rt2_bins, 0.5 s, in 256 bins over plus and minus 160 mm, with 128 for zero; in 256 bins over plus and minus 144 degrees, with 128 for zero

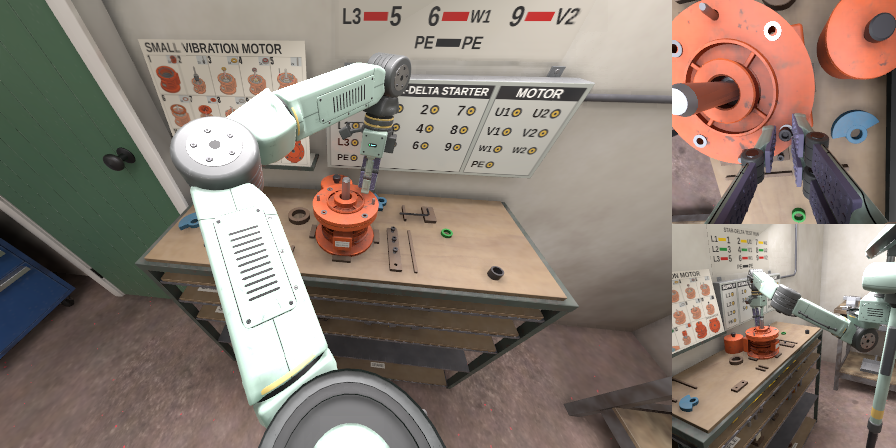R 750 9 161, -8 7 -99, 99 -11 -8, 16. Base. Head 9 43. Camera 238 12 494, 72 11 -68, 15 -99 0

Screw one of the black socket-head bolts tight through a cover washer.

0 128 127 128 130 126 156 221 128 128 128 128 128
